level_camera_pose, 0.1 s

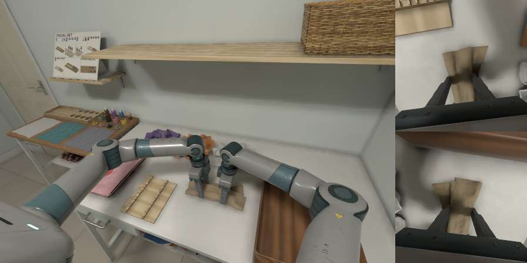R 78 714 551, -8 100 5, -37 1 -93, 60. L -17 714 589, 9 100 -3, 37 -1 93, 62. Base. Camera 1533, -4 54 84, 100 7 0
R520678388492600505463501407060 L496678397509600497537499593062 B500500500

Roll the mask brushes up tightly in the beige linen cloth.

R519680388492600503463500407059 L496680397508600497537499593061
